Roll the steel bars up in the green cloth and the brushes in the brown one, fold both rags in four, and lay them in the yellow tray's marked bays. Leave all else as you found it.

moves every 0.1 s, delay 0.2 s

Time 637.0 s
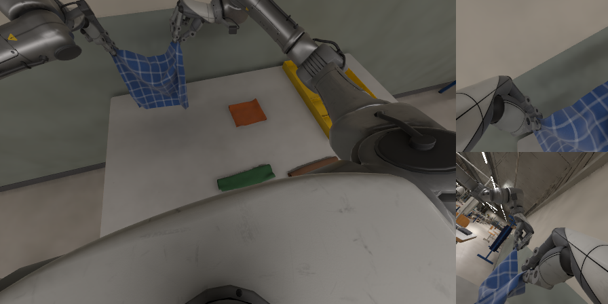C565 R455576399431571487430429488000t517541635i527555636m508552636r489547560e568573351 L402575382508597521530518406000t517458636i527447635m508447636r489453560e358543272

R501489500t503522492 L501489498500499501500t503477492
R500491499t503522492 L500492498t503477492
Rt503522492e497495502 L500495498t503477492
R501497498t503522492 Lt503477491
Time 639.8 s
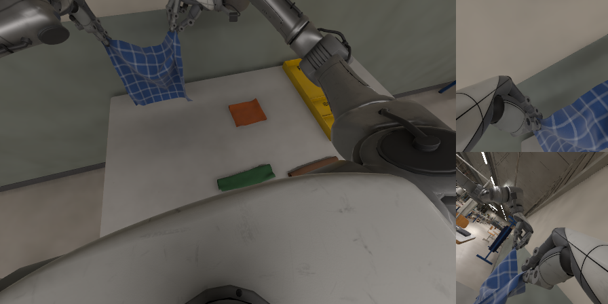C565 R455570399430571487430429487000t517541635i527555636m508552636r489547560e568569352 L402569381507598521531518407000t517458636i527448635m508448636r489453560e358540272

Rt503522492 Lt503477491
Rt503522492 Lt503477491
Rt503522492 Lt503477492
Rt503522492 Lt503477492
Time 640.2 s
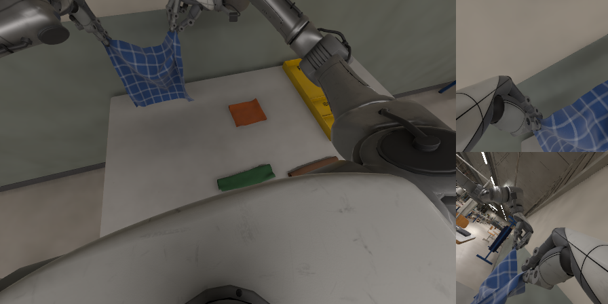C565 R455570399430571487430429487000t517541635i527555636m508552636r489547560e568569352 L402569381507598521531518407000t517458636i527448635m508448636r489453560e358540272

Rt503522492 Lt503477492
Rt503522492 Lt503477491
Rt503522492 Lt503477491
Rt503522492 Lt503477491
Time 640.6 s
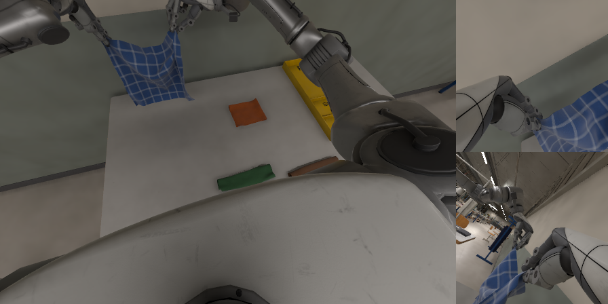C565 R455570399430571487430429487000t517541635i527555636m508552636r489547560e568569352 L402569381507598521531518407000t517458636i527448635m508447636r489453560e358540272

Rt503522492 Lt503477492
Rt503522492 Lt503477492
Rt503522492 Lt503477492
Rt503522492 Lt503477491
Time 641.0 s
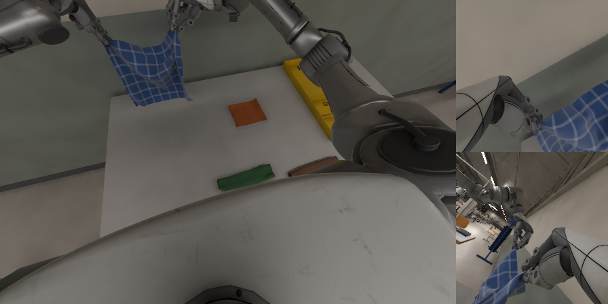C565 R455570399430571487430429487000t517541635i527555636m508552636r489547560e568569352 L402569381507598521531518407000t517458636i527448635m508448636r489453560e358540272

Rt503522492 Lt503477491
Rt503522492 Lt503477491
Rt503522492 Lt503477492
Rt503522492 Lt503477492
Rt503522492 Lt503477492
Rt503522492 Lt503477491
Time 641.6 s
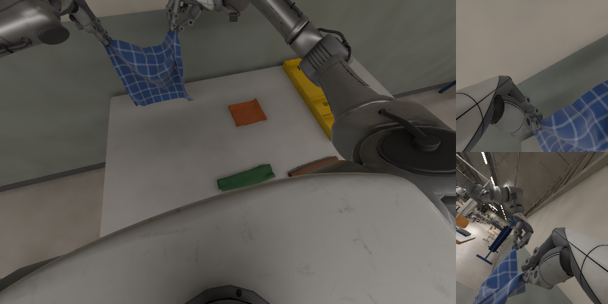C565 R455570399430571487430429487000t517541635i527555636m508552636r489547560e568569352 L402569381507598521531518407000t517458636i527448635m508447636r489453560e358540272

R501500499t503522492 L500500498500500499500t503477491
R502501499t503522492 L499501498t503477491
R502502499t503522492 L498502498t503477492
R503503499t503522492 L498503497t503477492
R504505499t503522492 L497505497499500499500t503477492
R506506498t503522492 L497507496t503477491
